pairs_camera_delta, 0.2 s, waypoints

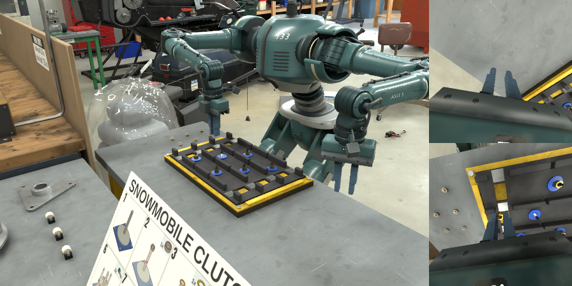R 1 -39 1339, 4 92 40, 60 30 -74, 12. L 306 104 929, 4 92 39, -89 -14 43, 21. Base. Camera 585, -5 -91 -40

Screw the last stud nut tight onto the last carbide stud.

R: position x=+8 y=+17 z=-37 rotation rx=-1.2 ry=-23.8 rz=-10.4 grip=-12 | L: position x=+0 y=+1 z=+0 | base forward=+0 left=+0 turn_left=+0.0
